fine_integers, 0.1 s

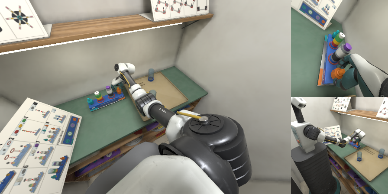R 629 -221 77, 0 0 -100, 59 81 0, 33, tips 15 23 125, 24 71 125, 6 71 126, -10 40 66, -21 39 60. Base. Head -38 50. Camera 60 -51 669, 49 -39 -77, -62 -79 1
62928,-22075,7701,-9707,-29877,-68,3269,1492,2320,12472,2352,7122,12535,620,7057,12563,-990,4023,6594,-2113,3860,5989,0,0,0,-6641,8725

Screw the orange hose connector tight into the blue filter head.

62948,-22062,7698,-9722,-29857,-65,1507,1496,2928,12399,2351,6750,12534,622,6667,12559,-996,4018,6577,-2163,3872,5924,5,3,4,-6641,8724
